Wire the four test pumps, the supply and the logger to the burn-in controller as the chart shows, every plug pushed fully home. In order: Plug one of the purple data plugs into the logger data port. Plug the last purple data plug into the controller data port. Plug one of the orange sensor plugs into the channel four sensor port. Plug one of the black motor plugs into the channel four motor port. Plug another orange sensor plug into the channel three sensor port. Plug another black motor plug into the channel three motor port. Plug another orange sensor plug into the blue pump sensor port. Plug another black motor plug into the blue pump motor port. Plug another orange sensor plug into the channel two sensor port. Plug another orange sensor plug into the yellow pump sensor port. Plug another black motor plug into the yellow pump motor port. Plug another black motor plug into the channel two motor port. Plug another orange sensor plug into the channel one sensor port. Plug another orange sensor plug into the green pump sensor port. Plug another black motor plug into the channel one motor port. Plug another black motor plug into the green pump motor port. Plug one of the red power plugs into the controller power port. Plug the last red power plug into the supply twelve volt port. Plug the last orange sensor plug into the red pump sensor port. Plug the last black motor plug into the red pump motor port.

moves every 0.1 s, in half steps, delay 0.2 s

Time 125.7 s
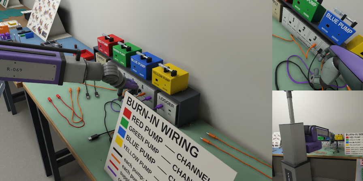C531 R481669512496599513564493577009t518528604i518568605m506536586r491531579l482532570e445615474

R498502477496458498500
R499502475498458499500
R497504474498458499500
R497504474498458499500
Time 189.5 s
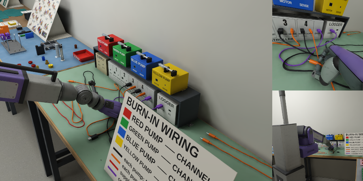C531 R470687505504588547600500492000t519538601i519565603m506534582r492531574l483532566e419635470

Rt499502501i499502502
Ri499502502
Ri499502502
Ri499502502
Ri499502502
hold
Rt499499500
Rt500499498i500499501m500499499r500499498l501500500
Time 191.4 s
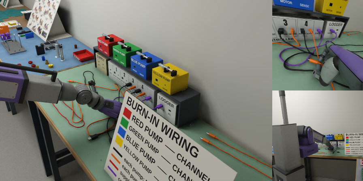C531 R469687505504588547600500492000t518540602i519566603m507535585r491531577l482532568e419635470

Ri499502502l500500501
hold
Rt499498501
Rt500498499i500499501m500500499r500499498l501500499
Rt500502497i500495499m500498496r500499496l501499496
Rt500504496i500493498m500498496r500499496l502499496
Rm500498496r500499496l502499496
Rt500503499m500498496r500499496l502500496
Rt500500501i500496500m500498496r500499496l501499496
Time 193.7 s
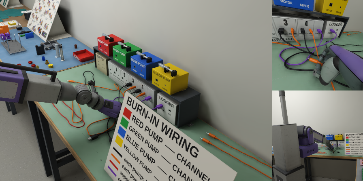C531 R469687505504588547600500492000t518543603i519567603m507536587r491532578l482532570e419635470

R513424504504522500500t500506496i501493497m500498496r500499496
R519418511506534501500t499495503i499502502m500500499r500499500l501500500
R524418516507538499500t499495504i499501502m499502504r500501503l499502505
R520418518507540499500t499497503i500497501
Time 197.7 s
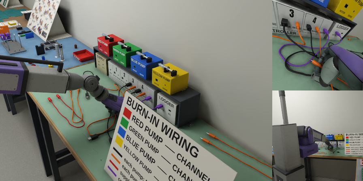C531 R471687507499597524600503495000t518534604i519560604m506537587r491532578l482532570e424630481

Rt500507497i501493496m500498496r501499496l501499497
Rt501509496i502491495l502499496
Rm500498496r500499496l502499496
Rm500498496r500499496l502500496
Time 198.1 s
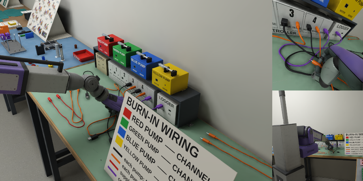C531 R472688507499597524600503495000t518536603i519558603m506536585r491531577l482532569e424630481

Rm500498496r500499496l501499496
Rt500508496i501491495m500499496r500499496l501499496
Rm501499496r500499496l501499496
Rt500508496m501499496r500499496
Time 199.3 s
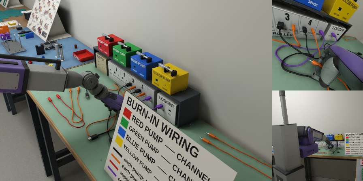C531 R472679503500597525599503490000t518537604i520558604m507532571r492528565l483531557e423621479

R517426524506542496500t501506497i502493496
R516424523506542496500t501507496i502492495
R512422521509540495500t501508496i501491495
R507426517512540493500t501509495i501490494
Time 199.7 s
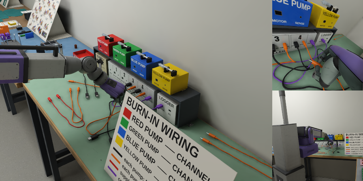C531 R475664507509596527593502463000t517537604i520558604m507532570r493529564l483531557e423610488

R505430513515538492500
R503434512518538491500
R506436516519536489500r499500498
R511442519516536490500
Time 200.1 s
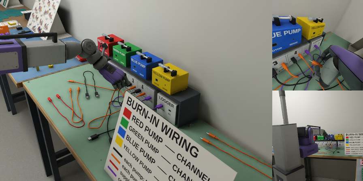C531 R477650511521592531580502440000t517537604i519558604m507532570r493529564l483531557e422600495

R526460528507534499500
R540484537497530512500t502507496i502492496
R544510537485518522500t501504497i501495497m500500499
R540526528481508526500t501505497i501494496
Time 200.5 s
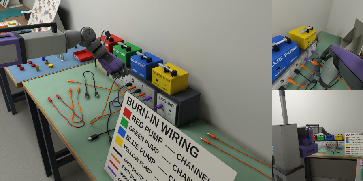C531 R480641515532589533565504424000t517537604i519558604m507532570r492529564l483531556e424595501

R527528517482502524500t501506497i501493496
R515520510487500518500t501503498i501495497
R505510503493500510500m500500502r500500499l500500502
hold
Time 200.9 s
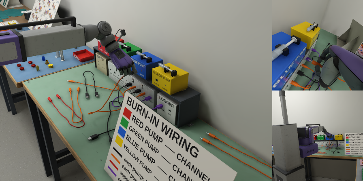C531 R488645521520596520557505418000t518537604i519558604m507532569r492529564l483531556e439595515

Rm500500502r500501500
hold
hold
hold
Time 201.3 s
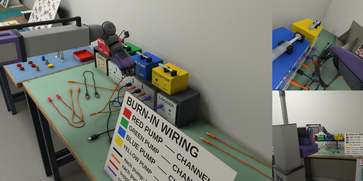C531 R488646521516597517557505418000t518537604i519558604m507532571r492529564l482531557e442595517

hold
hold
hold
hold
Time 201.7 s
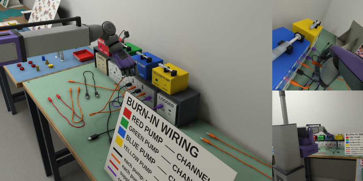C531 R488646521516597517557505418000t518537604i519558604m507532572r492530565l483531558e442595517

hold
R510498507t500504498m500500501l501500501
R520498514t500505498i500494497m500501500
R522498515i501494497m500500499r499500498l501500500
R515498510t501505497
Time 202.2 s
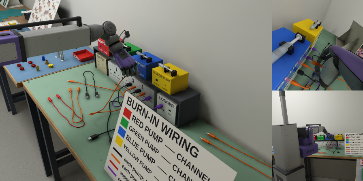C531 R490647523516597517557505418000t518536604i519558604m507532572r492530565l483531558e444595519

R508498506m500500499
R507498503m500500499l501500500
hold
hold
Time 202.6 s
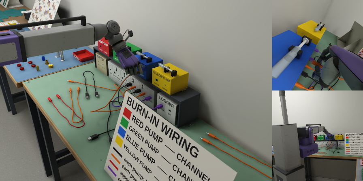C531 R493647525516597517557505418000t518536604i520558604m507533571r492529564l483531557e446595521

Ri500493496
Ri500494497l501500500
hold
hold
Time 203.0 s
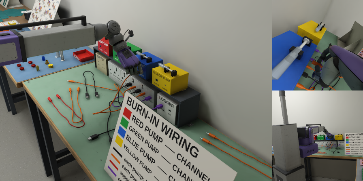C531 R493647525516597517557505418000t518537604i519558604m507532570r492529564l483531557e447596521

Rr500500499
hold
R500498500503500499500t501508496i502491495m500500501l501500501
R502498501t502511494i503488492
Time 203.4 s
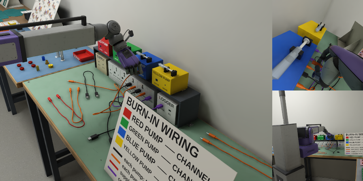C531 R493647525516597517557505418000t518537604i519558604m507532570r492529564l483531557e447596521

R504496502504500497500t502513493i503487491
R505496503503500495500t503515491i504485490
R505498503503500493500t503518489i504484488m500500499
R505500503505500494500t503520487i504482486l501500500
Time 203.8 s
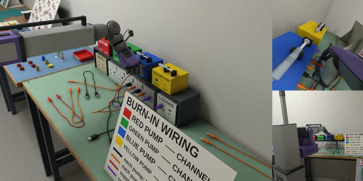C531 R494647525517597519557506418000t517537604i519557604m507532571r492529564l483531557e447596521

R505498503505500494500t504522485i505481484
R506498505507502495500t505523483i506479482
R506498505509504495500i505479482
R508498506509506495500
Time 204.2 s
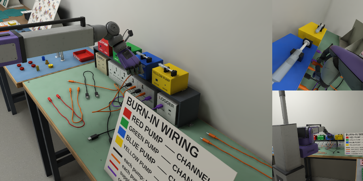C531 R495647526522595522557506418000t516537604i519557603m507532570r492529564l483531557e446596520

R508498506509506495500
R508500506507506499500
R508498506505506503500
R508498506505506503500
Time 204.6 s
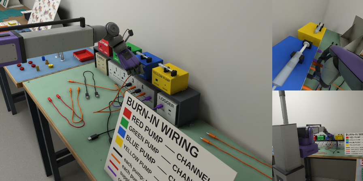C531 R496647527525593526554509416000t516538604i519557603m507532570r492529564l483531557e445597519

R510498507504504502500
R512500508504502502500
R514500509
hold
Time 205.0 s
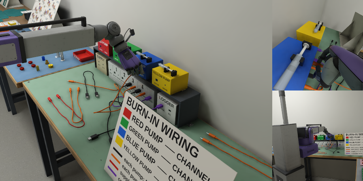C531 R496647527525593528550512415000t515538604i519557603m507532570r492529564l483531557e447596520

hold
R504500502495492497500
R497498496491486496500t506518488i504484489
R497498496493488497500t502507496i501494496l501500500
Rt499500500i500501500r500499500l499500500
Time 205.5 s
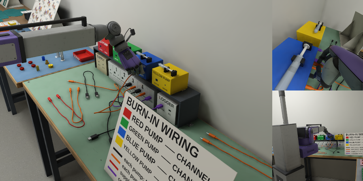C531 R496646527525593528551512415000t514538604i520556602m507532570r492529564l483531557e447596520

Rt499499500r500500501l500500501
Rt499499499r500501500l501500500
Rt500499499i500500499r500501500l501500500
Rt500497500i500502500
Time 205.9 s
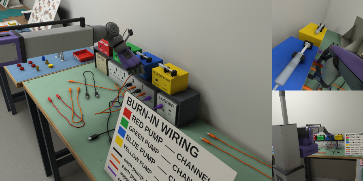C531 R496646527525593526556508417000t514537605i519559603m507532570r492529564l482530557e445597519

Rt501493500i499506502m500500504r500500503l500500503
Rt503493500i499507502m500501507r499500507l500500505
Rt503497500i499504502m499502509r499501506l500501510
Rm499503509r499501506
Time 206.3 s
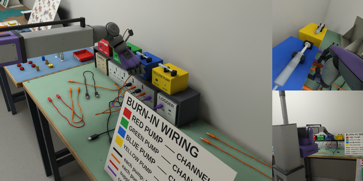C531 R496647527525593526556508417001t514531604i519563604m507532572r492529566l482530558e445597519

Rm500501504r500502504l500501503
Rt501501500m500501503r500501503l500501502
Rm500501503r500501503l500501502
hold
Rm500501503r500500502l500501504
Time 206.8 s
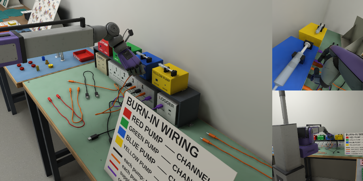C531 R496647527525593526556508417005t517530604i518565605m507535582r492531576l482532567e445597519

Rm500501503
hold
R497496496
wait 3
R485482486498496499500t500499500i500501500
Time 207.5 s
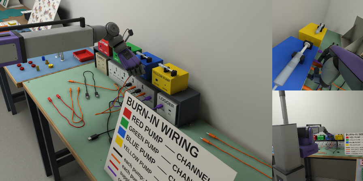C531 R496646527525593526556508417005t517531604i518565605m507536586r492532578l482532570e445597519

R470468475498490499500t500498500
R462468464497478501500
R464482463496466503500
R470494466495460502500
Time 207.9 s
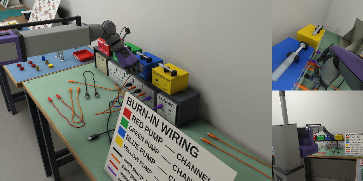C531 R492643524524593527559507420007t517529604i518566605m507536586r492532578l482532570e442594516

R474500470494458499500i500501500
R479506470494460499500
R482508473496460500500
R482510473496460500500
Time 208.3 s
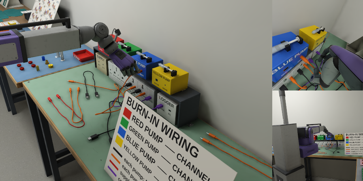C531 R487642518516595528579505439008t517529604i518567605m507536586r492532578l482532570e435593504

R482512473494458499500
R483512474494458499500
R485512475494458499500
R485512475496458498500
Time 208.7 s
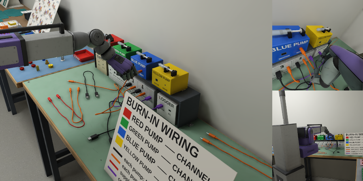C531 R483645513508596528593503463008t518529604i518567605m507536586r492532578l482532570e431595493

R483512476496460498500t500499500
R483512476495460497500
R483512476495458497500
R485514475495458497500
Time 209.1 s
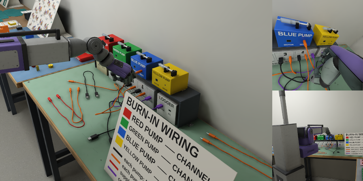C531 R480648509501597526600501490008t518528604i518567605m507536586r492532578l482532570e430597483

R483514476495458497500
R483512476495458497500
R481512475495458497500
R483514476495458497500
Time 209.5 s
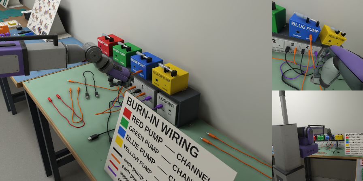C531 R476651504496598521597499523009t518528604i518567605m507536586r492532578l482532570e429600472

R481514475495460497500
R481514475495460497500
R481514475495458496500
R481514475495458496500
